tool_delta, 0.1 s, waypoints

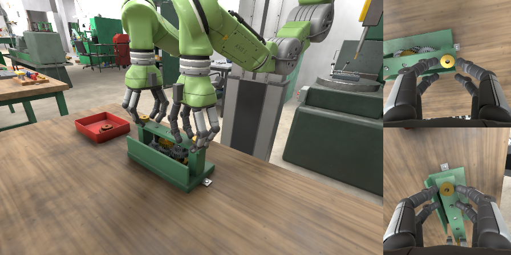R -120 216 498, 0 100 0, 77 0 64, 34, tips 18 -25 147, 18 25 147, -18 25 146, -18 -24 147. L 8 215 378, 0 100 0, 66 1 -75, 35, tips 19 25 147, 18 -25 147, -18 -25 146, -18 25 146. Base. Camera 1176, 1 44 90, 100 -3 0

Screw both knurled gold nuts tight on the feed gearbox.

R505512500500500418499i500500500m500500500r500500500 L503512500500500418501t500500499i500500500m500501500r500500500 B500500500
